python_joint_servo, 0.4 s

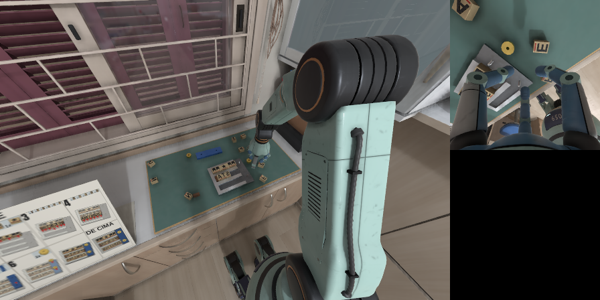R joints 19 19 113 7 38 141, 400 -138 90, 0 2 -100, -97 -25 -1, 42, tips 0 -30 146, 25 14 146, -25 15 147. Torso joints 188. Base. Camera 49 179 685, 60 -26 -75, -40 -92 0
arm.servo_j([0.328, 0.339, 1.965, 0.125, 0.669, 2.466])
arm.gripper.move(0.042)
arm.move_thumb(0.000, -0.030, 0.146)
arm.move_index(0.025, 0.014, 0.146)
arm.move_middle(-0.025, 0.015, 0.147)
torso.move(0.188)
base.move(0.000, 0.000, 0.000)

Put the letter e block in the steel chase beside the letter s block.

arm.servo_j([0.404, 0.409, 1.941, 0.132, 0.625, 2.453])
